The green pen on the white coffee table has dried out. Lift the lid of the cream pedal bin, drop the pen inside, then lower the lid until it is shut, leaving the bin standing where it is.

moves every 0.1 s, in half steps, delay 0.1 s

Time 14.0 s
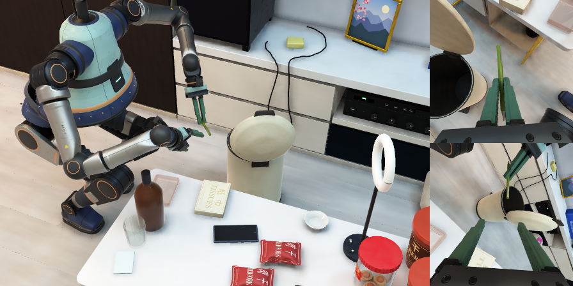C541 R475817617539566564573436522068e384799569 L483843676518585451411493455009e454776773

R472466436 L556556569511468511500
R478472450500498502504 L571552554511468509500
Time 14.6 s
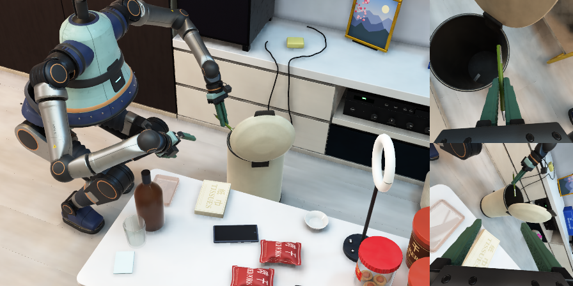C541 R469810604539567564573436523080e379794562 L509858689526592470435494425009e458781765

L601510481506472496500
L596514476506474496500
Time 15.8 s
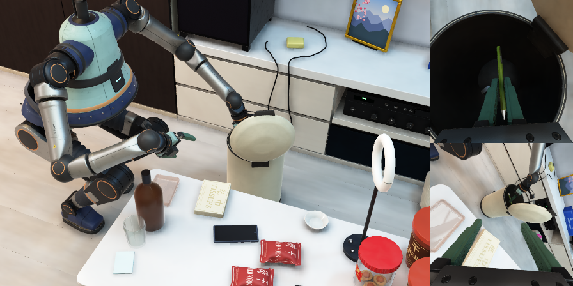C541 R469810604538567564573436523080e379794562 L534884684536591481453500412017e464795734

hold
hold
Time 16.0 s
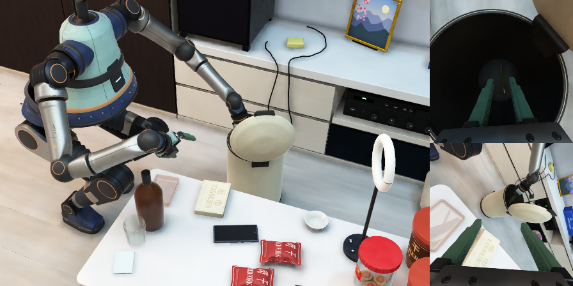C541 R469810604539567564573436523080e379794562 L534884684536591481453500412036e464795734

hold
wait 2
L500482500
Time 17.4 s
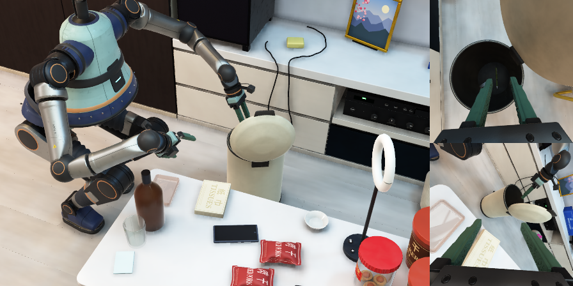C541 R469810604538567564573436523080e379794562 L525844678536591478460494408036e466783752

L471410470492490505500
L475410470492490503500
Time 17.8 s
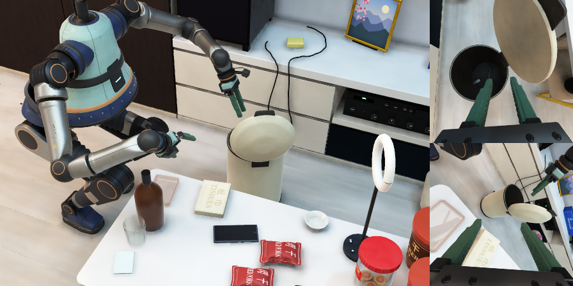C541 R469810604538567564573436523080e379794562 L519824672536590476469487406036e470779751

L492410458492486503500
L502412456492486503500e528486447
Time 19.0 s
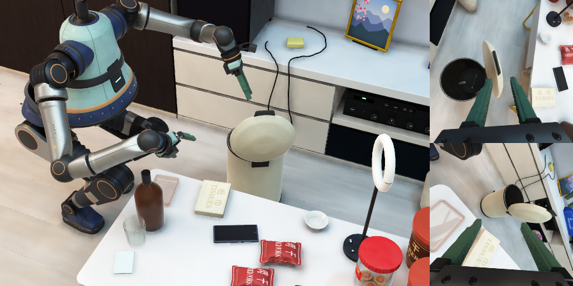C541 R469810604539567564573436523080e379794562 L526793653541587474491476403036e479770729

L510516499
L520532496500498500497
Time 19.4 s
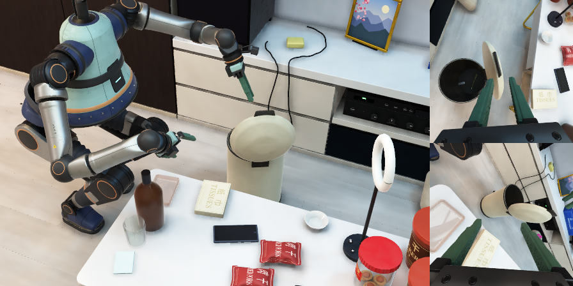C541 R469810604539567564573436523080e379794562 L529798652541588474492476403030e479772728

L529550489
L519540492498500498497
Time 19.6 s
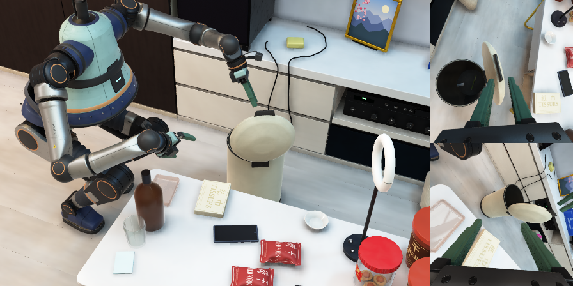C541 R469810604538567564573436523080e379794562 L533803651541588476492477403027e479773726

L509522511494498497500
L501506536489496493497
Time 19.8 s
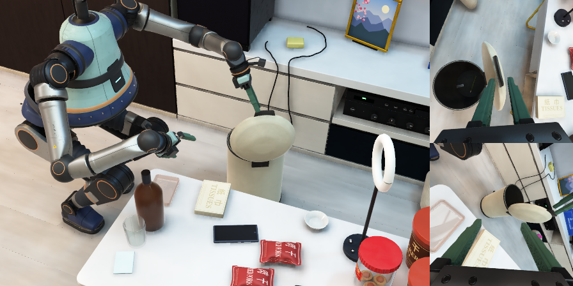C541 R469810604538567564573436523080e379794562 L535807651542587475492476403024e478775728

L499500562485494487500
L499504582481490484497
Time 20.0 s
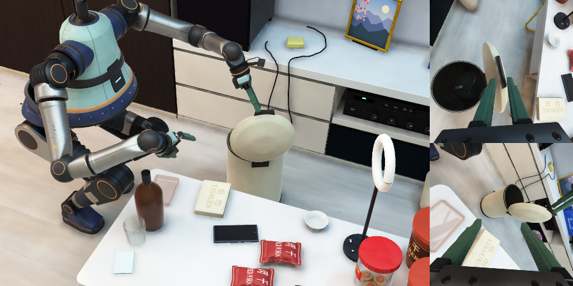C541 R469810604539567564573436523080e379794562 L534807655545585471493471404021e475777736

L498512593480486482500
L496518595480482480496
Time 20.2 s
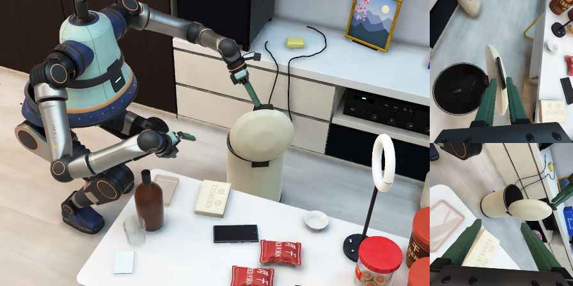C541 R469810604539567564573436523080e379794562 L534808665552579467495464407019e470779749

L496526593478480482500
L496534591479478484500
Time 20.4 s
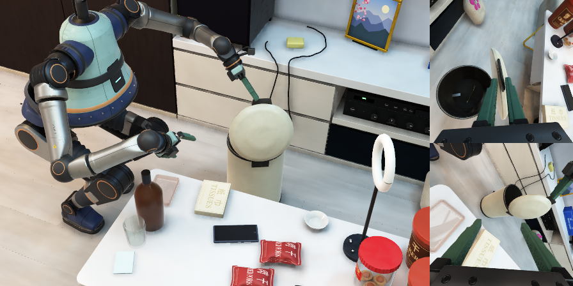C541 R469810604539567564573436523080e379794562 L533810675560572465498457410015e463780761

L496544591479476486500
L497548585477476488500
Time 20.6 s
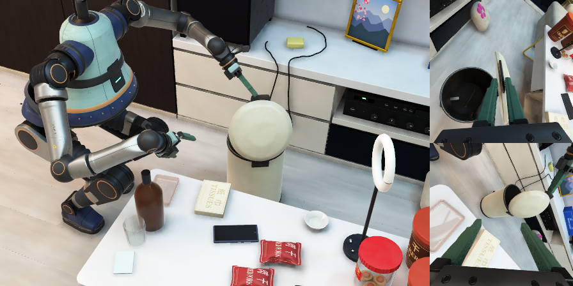C541 R469810604539567564573436523080e379794562 L533813683565567464501452413015e459780766

L497554579475474490500
L494560575475472492503e436520530
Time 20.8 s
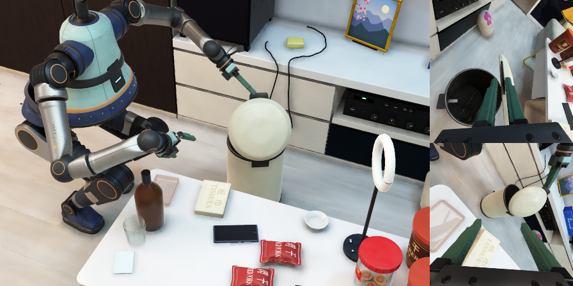C541 R469810604539567564573436523080e379794562 L532818692571560464506444418015e452778774

L496564567476472496500
L497570562476472498500
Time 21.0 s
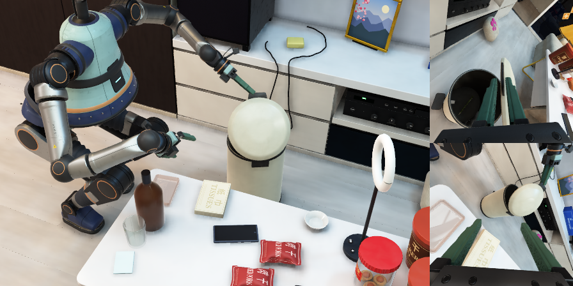C541 R469810604539567564573436523080e379794562 L531826702577554467514434426018e441782778

L497574556476472500500
L496576550474474502503
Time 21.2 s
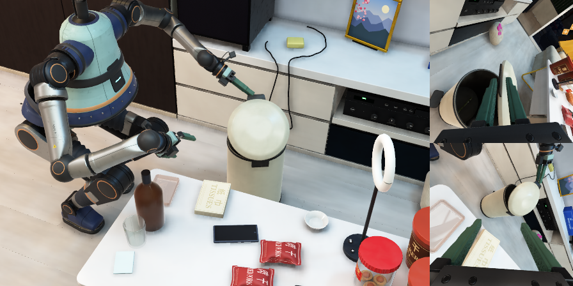C541 R469810604539567564573436523080e379794562 L531834708581551470521427435018e435788777

L496576543474474504500
L497578536474474506500
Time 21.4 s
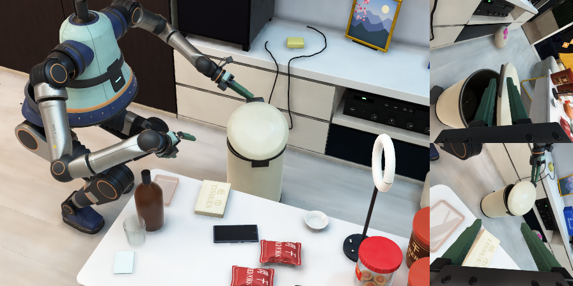C541 R469810604539567564573436523080e379794562 L531840712582549472526423442021e432791776

L496576528475476508500
L496576522475478510503
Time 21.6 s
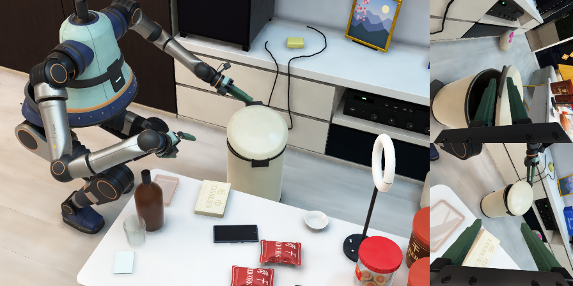C541 R469810604538567564573436523080e379794562 L531848716584548475533418453021e426798772

L495566514477482510500
L499556510481486510500
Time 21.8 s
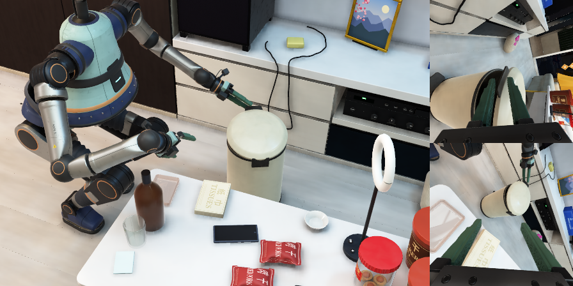C541 R469810604538567564573436523080e379794562 L530859719584550477541415467024e422804765

L499550506483488510500
L498546504483488508500
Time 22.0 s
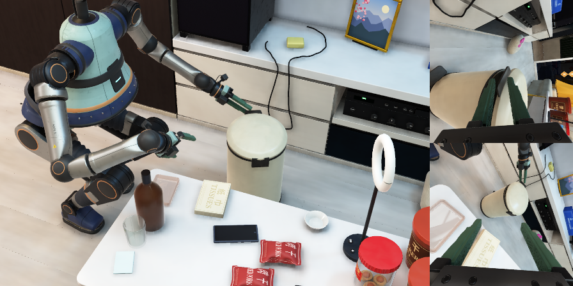C541 R469810604538567564573436523080e379794562 L530865720583551478546415475024e422806762

L500536502487490507500
L500528500491492507500
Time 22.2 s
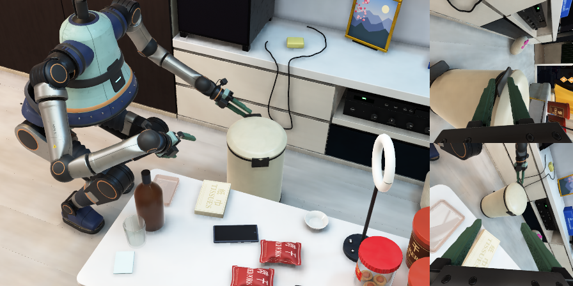C541 R469810604539567564573436523080e379794562 L530870720583552478549415482024e422808759

L500514500494496503500
L500506500
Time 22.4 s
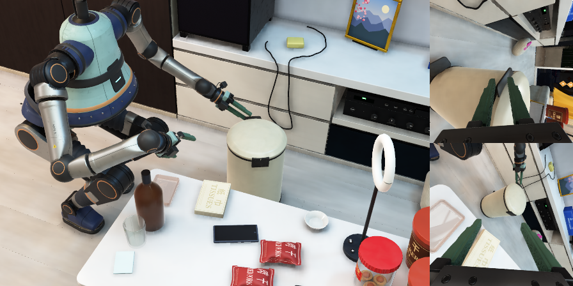C541 R469810604538567564573436523080e379794562 L530872720582553478551415485024e422808759

L500500500500500500503
hold
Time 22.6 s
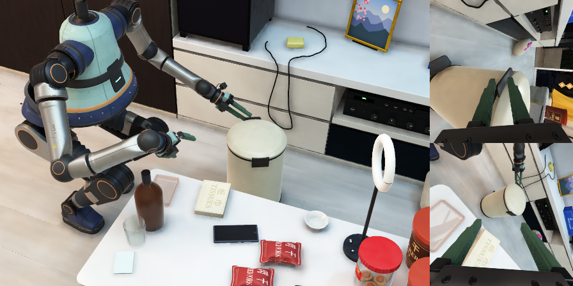C541 R469810604539567564573436523080e379794562 L530872720582553478551415487024e422809758

hold
hold
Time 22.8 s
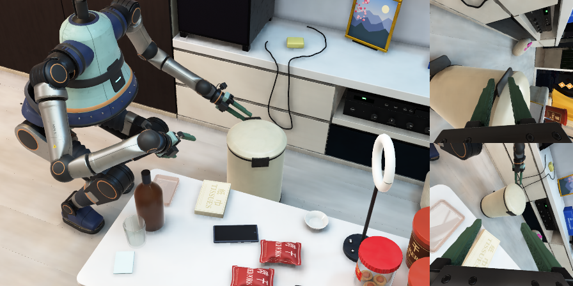C541 R469810604539567564573436523080e379794562 L530872720582553478551415487027e422809758

hold
L486492505
L473482508500500500506
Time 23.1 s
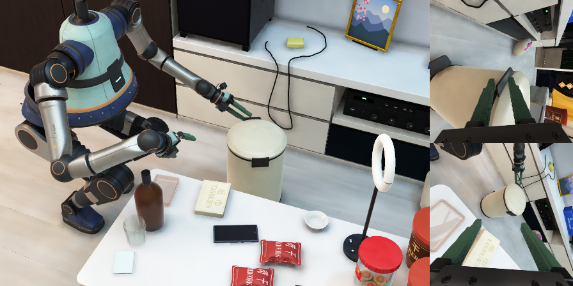C541 R469810604539567564573436523080e379794562 L530872720582553478551415487027e422809758

L461470513
L455458514500500500515
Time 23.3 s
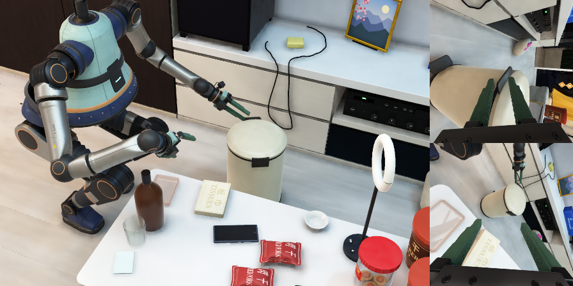C541 R469810604538567564573436523080e379794562 L526869721582553478551415487033e417807762

L455440512
L463424511500500500521
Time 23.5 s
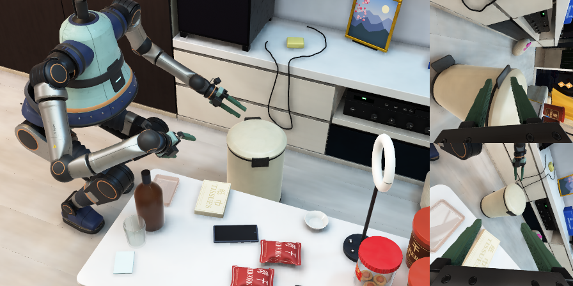C541 R469810604539567564573436523080e379794562 L521864723582553478552415487046e412803767

L469412509e472458549
L472410506500500500518e478456544
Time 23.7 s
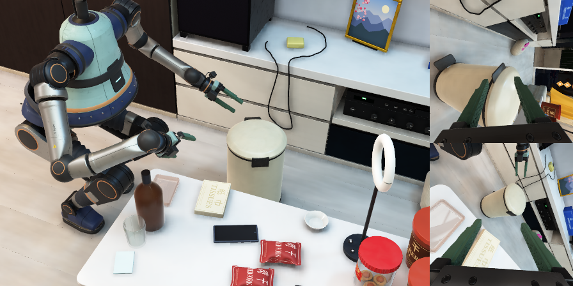C541 R469810604539567564573436523080e379794562 L517855724582553478552415487061e409798773

L475416508e483454542
L478428506500500498509e489458535
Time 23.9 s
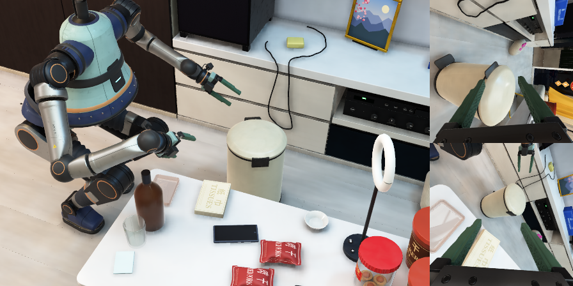C541 R469810604539567564573436523080e379794562 L513845725582553478552416487074e407793778

L482444504e492466527
L488464503e495478516
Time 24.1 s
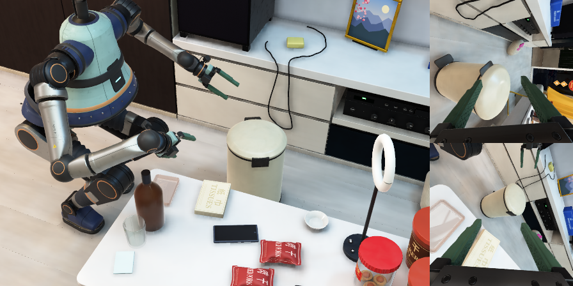C541 R469810604539567564573436523080e379794562 L511838725582553478551415487080e406789781

L496482500e497490506
Re501506506 L500494500e498498500
